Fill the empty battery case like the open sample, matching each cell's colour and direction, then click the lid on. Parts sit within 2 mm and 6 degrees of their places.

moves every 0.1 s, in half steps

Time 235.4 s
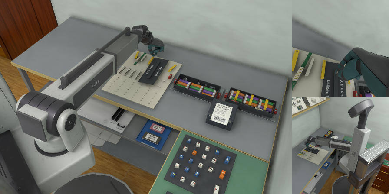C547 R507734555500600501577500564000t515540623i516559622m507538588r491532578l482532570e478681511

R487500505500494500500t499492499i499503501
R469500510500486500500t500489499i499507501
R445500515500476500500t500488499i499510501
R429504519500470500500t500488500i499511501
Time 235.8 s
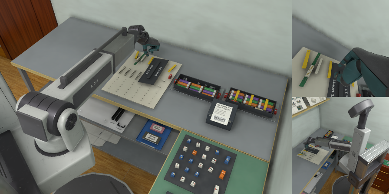C547 R500734557500600501570500571007t515529622i515566623m507537587r491532578l482532570e474681511

R424518518500468500500t500489500i500511500
R431530513500470500500t500489500i500511500
R449532508500478500500t500490500i500509500
R469524504500486500500i500506500
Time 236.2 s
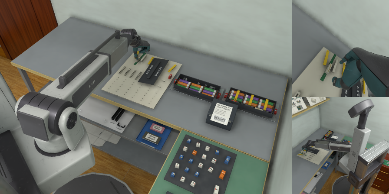C547 R485740560501600500553499585029t515514622i515581623m507537587r491532578l482532570e466685511

R487514502
R497504500
hold
hold
R500506506501500501500t500502500
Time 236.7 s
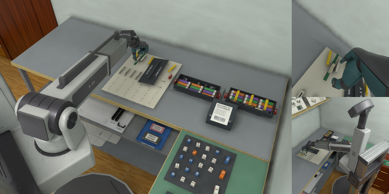C547 R484741560501600500552499586032t515513622i515583623m507537587r491532578l482532570e464687511

R498516511t500505500i500497500
R496526516
R496530516
R498526509i500497500
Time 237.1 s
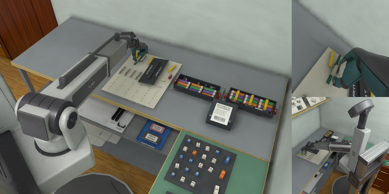C547 R483746563501600501552499586026t515517622i515580623m507537587r491532578l482532570e464691514

R500520503i500497500
R501512499i500496500
R501504499t500501500i500497500
Rt500502500i500495500
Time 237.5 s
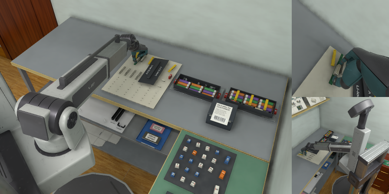C547 R483749563500600501552499586023t515518622i515576623m507537587r491532578l482532570e464694514

Rt500503500i500494500
Rt500504500i500494500
Rt500504500i500493500
Rt500505500i500493499
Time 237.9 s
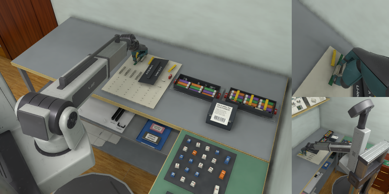C547 R483749564500600501552499586018t515521622i515570623m507537587r491532578l482532570e464694514

Rt500504499i500495499m500499499l501500500
Rt501509498i501492499m500498496r501499496l501499497
Rl502499496
Ri501491499m500498496r500499496
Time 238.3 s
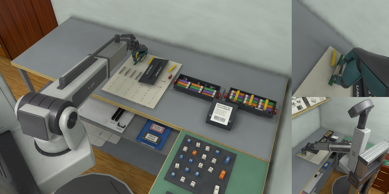C547 R483749564500600501552499586015t515522622i515568623m507535584r492531576l482531567e464694514

Rm500498496r500499496l502499496
Rt500508498m500498496r500499496l501499496
Rm500499496r500499496l501499496
Ri501493499m500499496r500499496
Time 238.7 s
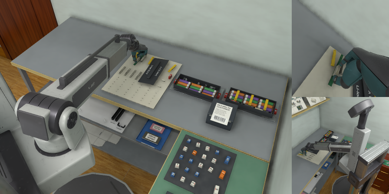C547 R483749564500600501552499586014t515520622i515567623m507533580r492530572l483530563e464694514

Rm500499496r500499496l501500498
hold
Rm500500497r500500496l500501499
hold
R500500500
Rm500500498r500500497l501500500
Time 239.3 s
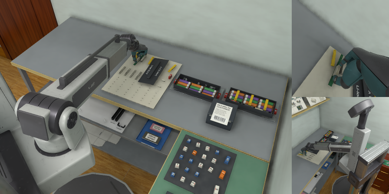C547 R483749564500600501552499586014t515520622i515567623m507533574r492529567l483531559e464694514

hold
hold
R503496500
R504488498
R506474497
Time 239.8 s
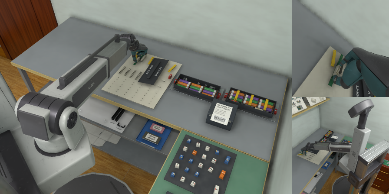C547 R483748564500600501552499586014t515520622i515567623m507533573r492529566l483531558e464693514

R514460497500504503500
R542454490500518503500
R573454482500532500500
R601460470499546499500
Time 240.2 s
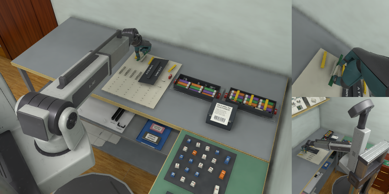C547 R491739562500600501562499579014t515520622i515567623m507533573r492529566l483531558e468685514

R617470461499554499500
R624480450500560500500
R621490445500560500500
R617496437499562499500
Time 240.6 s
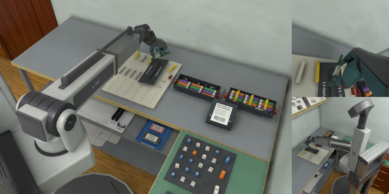C547 R512735553499600501585500552014t515520622i515567623m507533573r492529566l483531558e482681512

R616500430500562497500
R611502423500564497500
R607502416499564499500
R601506410499566499500
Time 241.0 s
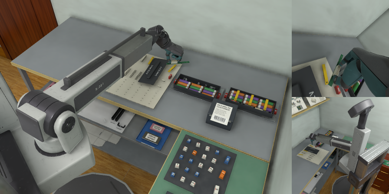C547 R538734536500600502600500504014t515520622i515567623m507533573r492529566l483531558e497681509

R594514409499564499500
R577522419499558499500
R559524429497548500500
R541522446497536500500
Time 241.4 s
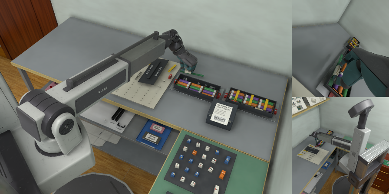C547 R554738519500600502593500463014t515520622i515567623m507533573r492529566l483531558e512685505

R527518465499522499500
R513510482499512499500
hold
hold
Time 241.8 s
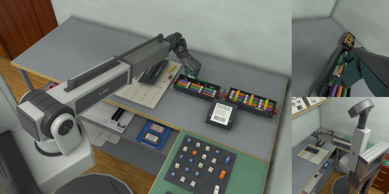C547 R558740515501600501589500454014t515520622i515567623m507533573r492529566l483531558e515687504

R500510500499500501500
R501522501
R501526501499502501500
R500524500
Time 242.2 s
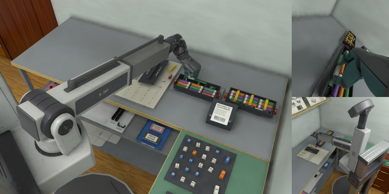C547 R558744515500600500588500453014t515520622i515567623m507533573r492529566l483531558e516690505

R501516499499500501500
hold
hold
hold
R500500500501500499500
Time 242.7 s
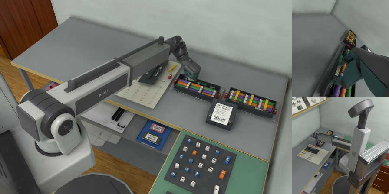C547 R557746515500600500588500453014t515520622i515567623m507533573r492529566l483531558e516692506

R500500500503500497500
R501500499504500498500
R503500500504500498500
R503500500504500498500
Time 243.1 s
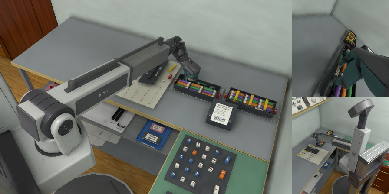C547 R557746515501600502588500453014t515520622i515567623m507533573r492529566l483531558e515692505

R501500499503500497500
R500500497503500497500
R500502500504500498500
R501502499506500497500
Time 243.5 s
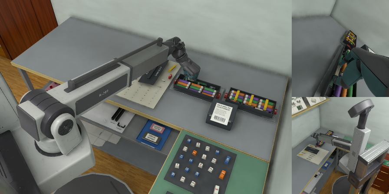C547 R557746515503600504588499453014t515520622i515567623m507533573r492529566l483531558e514692504

hold
R501500499504500498500
R501502501504500498500
R501502499504500498500
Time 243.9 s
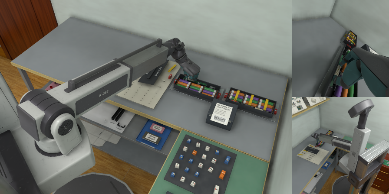C547 R557747515505600507588499453014t515520622i515567623m507533573r492529566l483531558e514693502

R501502499503500497500
R501504499503500497500
R500508500
R500510500
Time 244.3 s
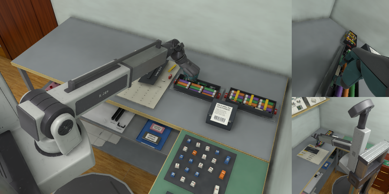C547 R557747515507599509588499453014t514521622i515567623m507533573r492529566l483531558e513693501

R501512501
R503512503
hold
Rt503508499
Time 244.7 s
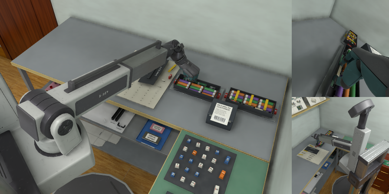C547 R557748515507599509588499453014t514521622i515567623m507533573r492529566l483531558e513694501

hold
hold
R501502501
R501496501
R503492503
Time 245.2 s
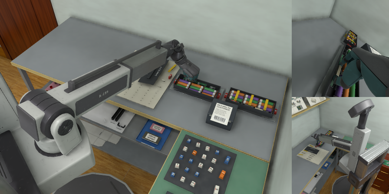C547 R557748515507599509588499453014t515521622i515567623m507533573r492529566l483531558e513694501

R501488501
hold
R501496499
hold
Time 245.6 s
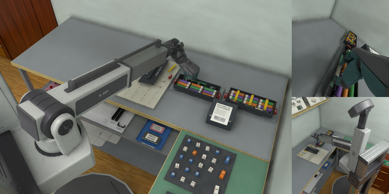C547 R557746515507599509588499453014t515520622i515567623m507533573r492529566l483531558e513693501

hold
R504502498501498501500
R504504498503498503500
R504508498
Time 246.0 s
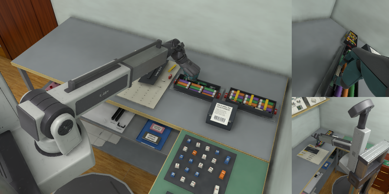C547 R558747515506599510589500454014t515520622i515567623m507533573r492529566l483531558e513693501

R504510498503498500500
R501512499
R501510499500500500500
R503508500
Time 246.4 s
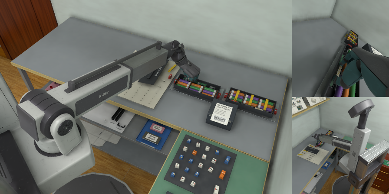C547 R558748515506599511589500454014t515520622i515567623m507533573r492529566l483531558e513694500

hold
hold
R501502501
R501496501
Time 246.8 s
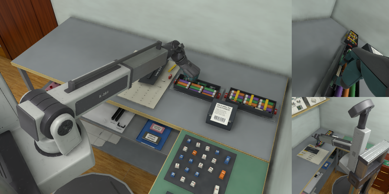C547 R558748515506599511589500454014t515520622i515567623m507533573r492529566l483531558e513694500

R504492501
R503488500
hold
hold
